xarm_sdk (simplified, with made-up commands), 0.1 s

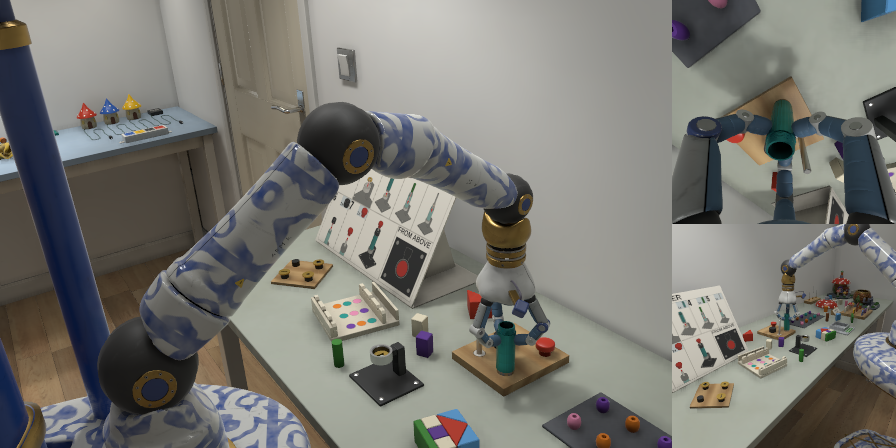R 557 231 876, -1 0 -100, -83 56 1, 24, tips 0 -23 132, 16 9 132, -16 10 132. Base. Camera 271 -634 1494, 3 92 -40, 99 -8 -9
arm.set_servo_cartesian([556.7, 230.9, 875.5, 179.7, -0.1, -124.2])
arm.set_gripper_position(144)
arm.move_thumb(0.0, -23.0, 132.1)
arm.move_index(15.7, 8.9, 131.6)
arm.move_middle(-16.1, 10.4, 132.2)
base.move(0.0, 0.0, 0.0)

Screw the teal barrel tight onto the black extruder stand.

arm.set_servo_cartesian([550.2, 231.1, 897.9, 179.7, -0.1, -118.1])
arm.set_gripper_position(56)
arm.move_thumb(0.0, -12.0, 126.3)
arm.move_index(3.2, 1.6, 122.2)
arm.move_middle(-1.6, 1.0, 121.7)
base.move(-0.1, 0.2, 0.0)
